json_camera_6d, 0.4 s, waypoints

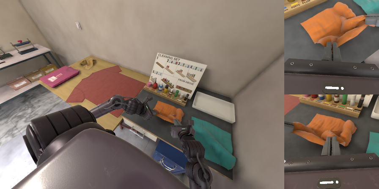R 211 168 592, 0 -29 96, 100 0 0, 3. L 81 120 635, 65 28 71, 38 69 -62, 2. Base. Head 38 48. Camera 644, 0 -67 -75
{"right": {"position": [0.211, 0.168, 0.592], "rotation": [0.004, -0.958, -0.287, 1.000, 0.004, -0.002], "gripper": 0.003}, "left": {"position": [0.081, 0.120, 0.635], "rotation": [0.659, -0.672, -0.337, 0.384, 0.686, -0.617], "gripper": 0.002}, "base": [0.000, 0.000, 0.000], "head": [0.667, 0.841]}

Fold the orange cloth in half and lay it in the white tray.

{"right": {"position": [0.240, 0.089, 0.572], "rotation": [0.071, -0.945, -0.319, 0.990, 0.105, -0.090], "gripper": 0.003}, "left": {"position": [0.108, 0.040, 0.614], "rotation": [0.605, -0.680, -0.413, 0.363, 0.698, -0.617], "gripper": 0.003}, "base": [0.000, 0.000, 0.000], "head": [0.666, 0.841]}
